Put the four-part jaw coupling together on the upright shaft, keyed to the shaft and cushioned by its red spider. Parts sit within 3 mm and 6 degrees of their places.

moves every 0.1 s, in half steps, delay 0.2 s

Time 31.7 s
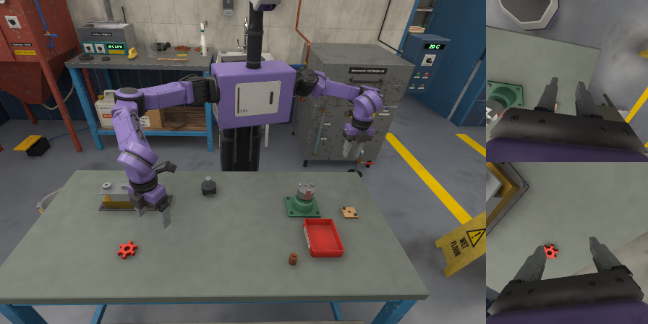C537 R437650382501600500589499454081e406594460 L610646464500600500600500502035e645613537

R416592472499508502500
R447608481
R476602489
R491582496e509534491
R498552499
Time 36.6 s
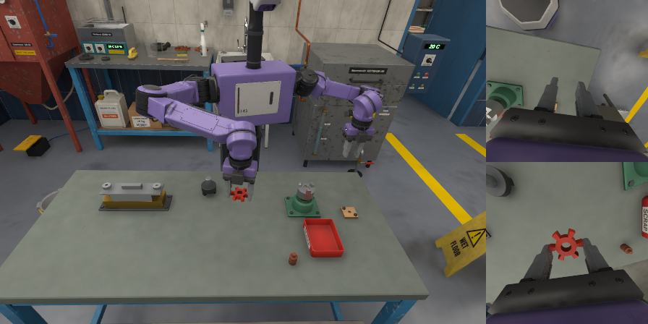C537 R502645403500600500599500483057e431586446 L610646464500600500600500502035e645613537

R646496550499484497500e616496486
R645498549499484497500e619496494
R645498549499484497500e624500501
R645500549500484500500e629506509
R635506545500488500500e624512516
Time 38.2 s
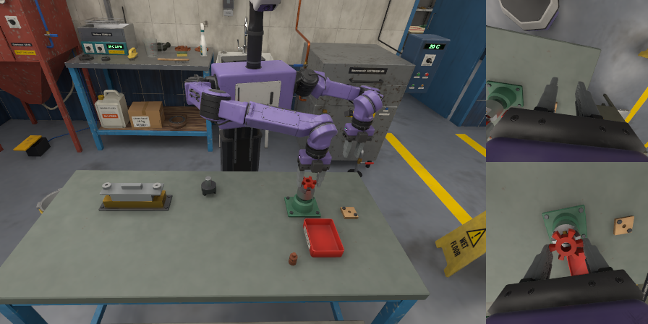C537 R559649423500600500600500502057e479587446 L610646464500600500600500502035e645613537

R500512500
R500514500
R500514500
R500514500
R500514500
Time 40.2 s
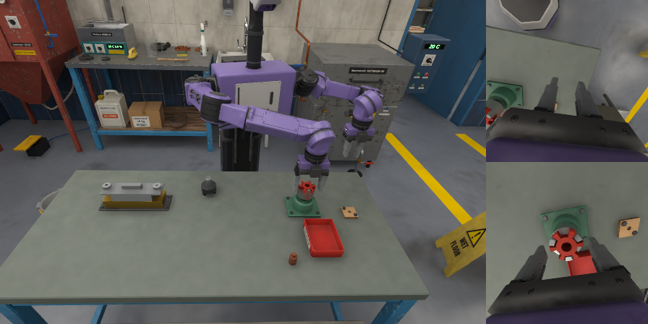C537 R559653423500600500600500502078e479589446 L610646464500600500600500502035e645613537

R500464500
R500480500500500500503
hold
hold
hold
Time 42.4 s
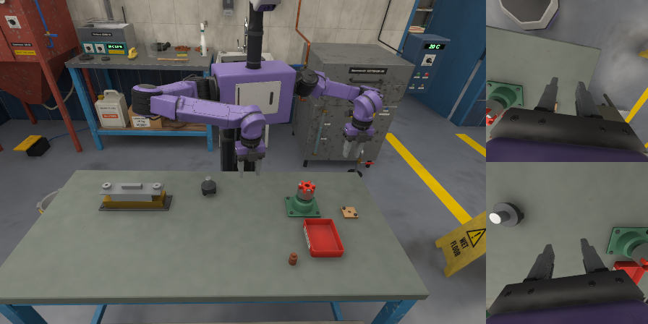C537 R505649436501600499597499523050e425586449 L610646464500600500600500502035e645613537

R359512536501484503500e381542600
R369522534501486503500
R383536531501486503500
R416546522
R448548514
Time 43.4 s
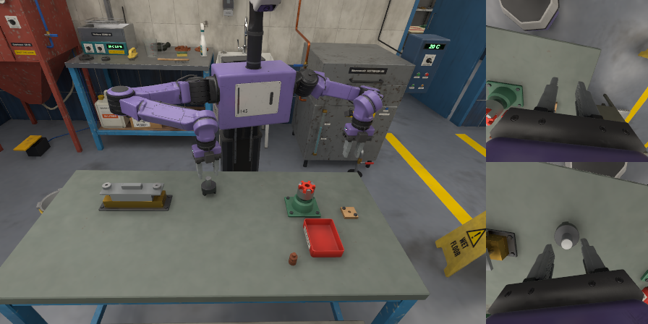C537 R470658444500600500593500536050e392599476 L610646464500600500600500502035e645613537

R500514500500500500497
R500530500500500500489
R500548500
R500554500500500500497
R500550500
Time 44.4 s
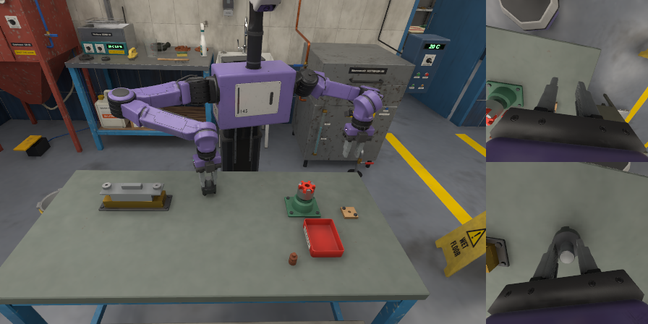C537 R470669444500600500593500536036e393601475 L610646464500600500600500502035e645613537

hold
hold
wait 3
R500484500
R500464500
R500430500500500500500
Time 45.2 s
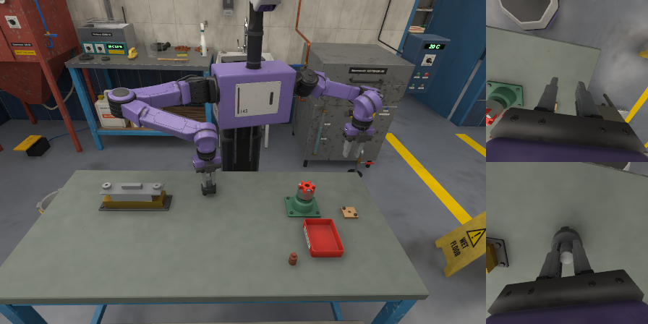C537 R470669444500600500593500536024e393601475 L610646464500600500600500502035e645613537

R502400501
R506376501499504502500
R517360497499508502500
R547368488500512500500e536452455
R579386480500514500500
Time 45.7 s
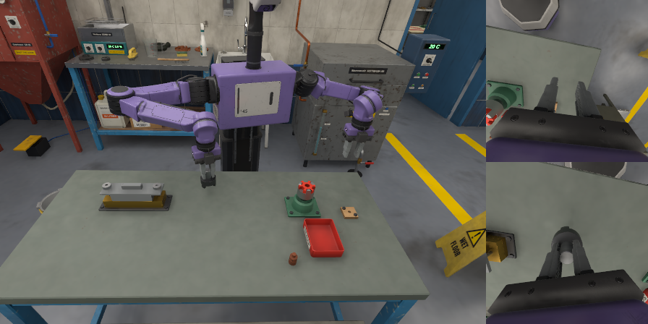C537 R470657444500600500593500536024e392598476 L610646464500600500600500502035e645613537

R612422475500514500500
R633454472500514500500
R643476469498514499500
R645486468498514499500e628458415
R645490468498514499500
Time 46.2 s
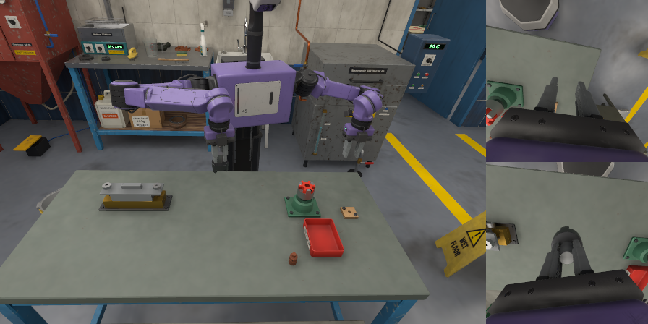C537 R482638441499600501596500529024e404587463 L609646464500600500600500502035e645613537

R647492469499514497500
R649492470499514497500e641476449
R650492468498514499500e645482459
R648492467498514499500e645490470
R648492467498514499500e646494482
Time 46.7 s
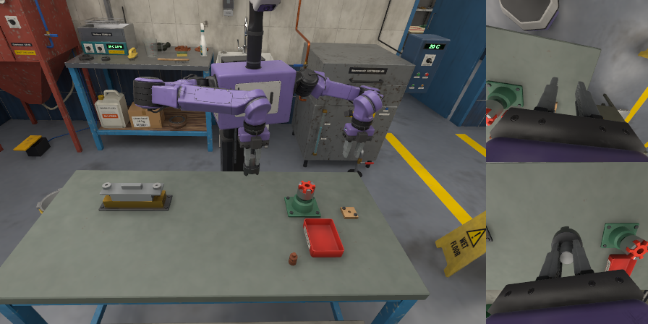C537 R510636435499600501598500519024e430579448 L610646464500600500600500502035e645613537

R645490468498512499500e647498493
R645492468498512499500e649502505
R636500471498510499500e644512511
R621508473499510497500e628520518
R590518481
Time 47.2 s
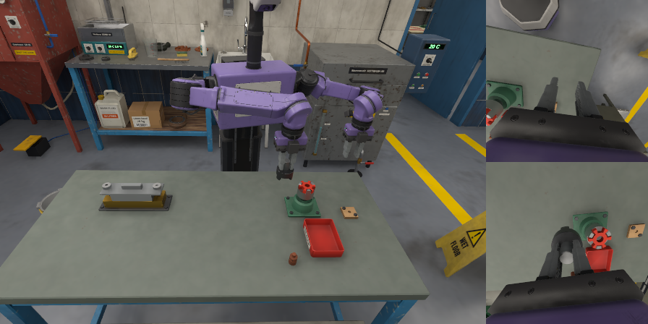C537 R539635429499600501599501510024e460578445 L610646464500600500600500502035e645613537

R556524488
R526518492
hold
hold
hold
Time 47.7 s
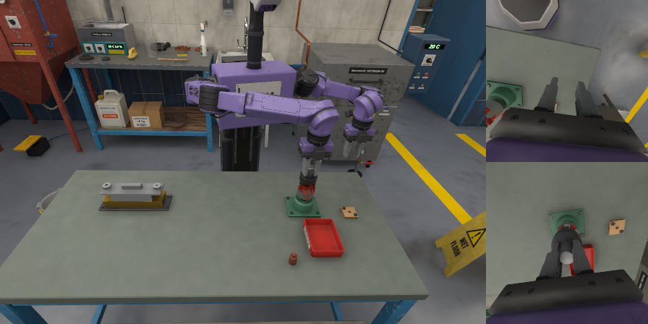C537 R559639425500600501600500505024e478582447 L610646464500600500600500502035e645613537

hold
R499496502
R499500502
R499504502
R499508502
R499510502
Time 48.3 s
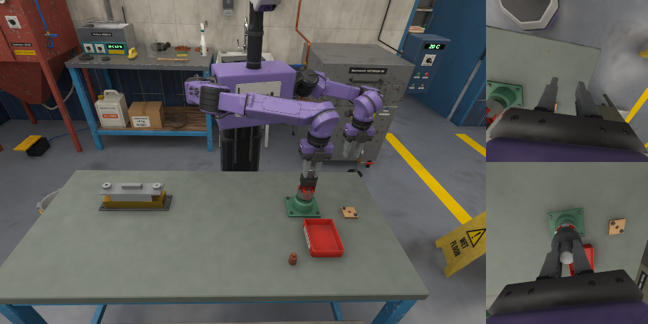C537 R559640424500600500600500505024e478582447 L610646464500600500600500502035e645613537

R499510502
R499510502
R499510502
R499510502
R499510502
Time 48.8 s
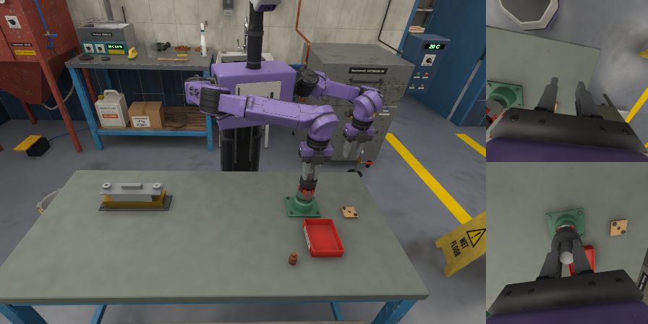C537 R559643424500600500600500505024e478583447 L610646464500600500600500502035e645613537

R499510502
R498506499
hold
hold
hold
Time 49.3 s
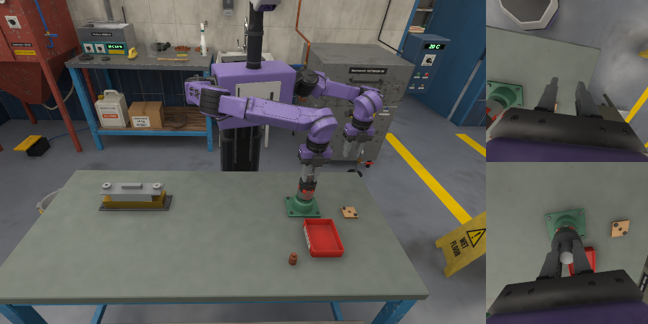C537 R559645425500600500600500505024e478584447 L610646464500600500600500502035e645613537

R500496500
hold
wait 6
R499496502500500500515
R499500502
hold
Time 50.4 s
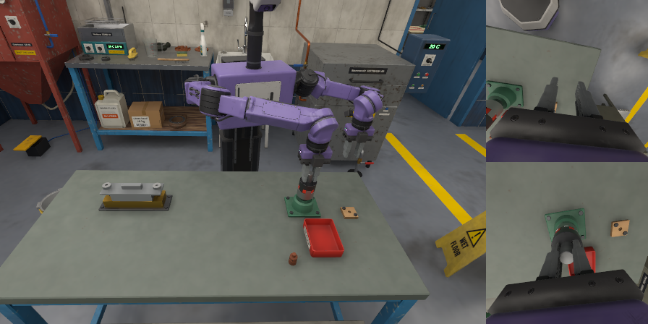C537 R560645425500600500600500505024e479584447 L610646464500600500600500502035e645613537

hold
hold
R498488499
R496470498500500500506
R479446497
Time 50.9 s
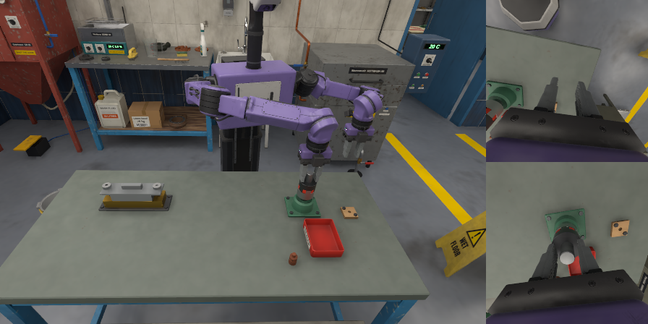C537 R559645425500600500600500505039e479584447 L610646464500600500600500502035e645613537

R454426495500500500505e457460498
R421426491e422458494
R391440489e393466490
R372462487e378476489
R366476486e373486494
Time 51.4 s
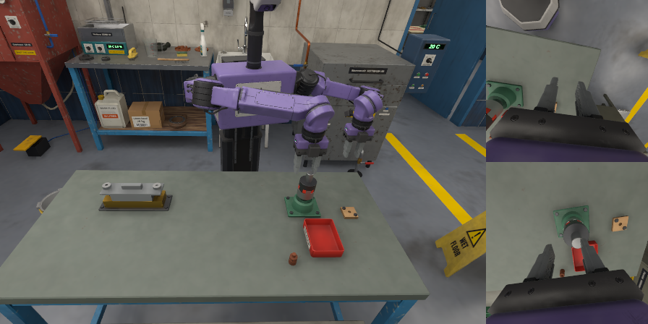C537 R552634424500600500600500505050e473579447 L610646464500600500600500502035e645613537

R380488488e389494499
R406492491e413498503
R437498494
hold
R486500498
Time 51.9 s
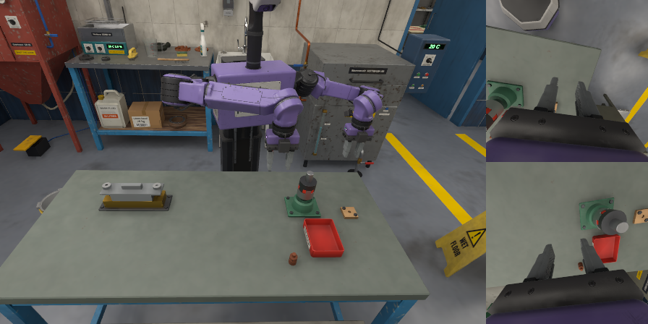C537 R530630421501600500600499505050e450576446 L610646464500600500600500502035e645613537

hold
hold
hold
hold
hold
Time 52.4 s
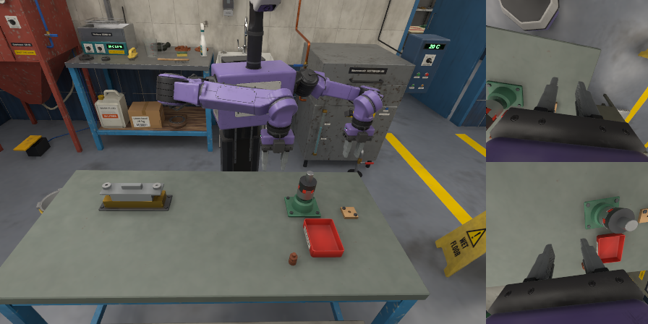C537 R527630421500600500600500505050e447576446 L610646464500600500600500502035e645613537

hold
hold
hold
hold
hold
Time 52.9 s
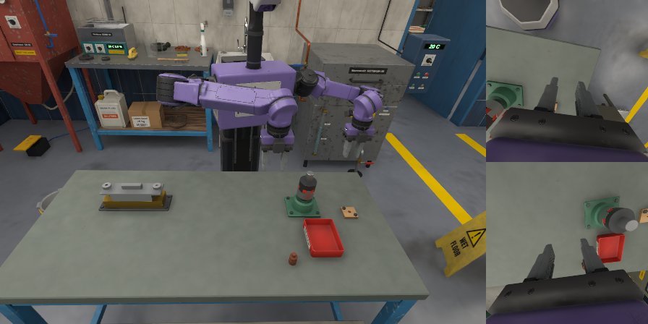C537 R527630421500600500600500505050e447575446 L610646464500600500600500502035e645613537

done
